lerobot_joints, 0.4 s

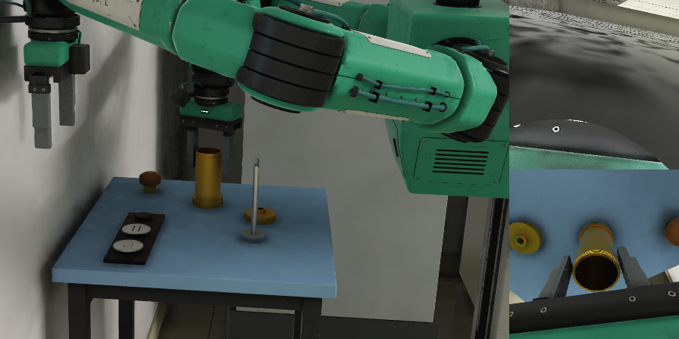R joints 97 36 -102 120 -88 80 -165, 470 -106 83, -1 0 -100, 93 -38 -1, 60. L joints 110 50 -96 85 102 -100 35, 640 353 261, 0 0 -100, 0 -100 0, 110. Torso joints 536. Camera 335 1450 557, 3 -95 -30, -100 -4 4
{"right_j1.pos": 97.4, "right_j2.pos": 35.6, "right_j3.pos": -102.1, "right_j4.pos": 119.5, "right_j5.pos": -88.1, "right_j6.pos": 80.0, "right_j7.pos": -164.9, "right_grip.pos": 54, "left_j1.pos": 109.6, "left_j2.pos": 50.2, "left_j3.pos": -96.3, "left_j4.pos": 85.0, "left_j5.pos": 101.7, "left_j6.pos": -99.7, "left_j7.pos": 35.1, "left_grip.pos": 100, "t1.pos": 536.3}

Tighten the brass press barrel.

{"right_j1.pos": 97.1, "right_j2.pos": 35.6, "right_j3.pos": -102.5, "right_j4.pos": 119.5, "right_j5.pos": -89.1, "right_j6.pos": 79.7, "right_j7.pos": -164.7, "right_grip.pos": 18, "left_j1.pos": 109.6, "left_j2.pos": 50.3, "left_j3.pos": -96.3, "left_j4.pos": 85.0, "left_j5.pos": 101.7, "left_j6.pos": -99.7, "left_j7.pos": 35.1, "left_grip.pos": 100, "t1.pos": 536.3}
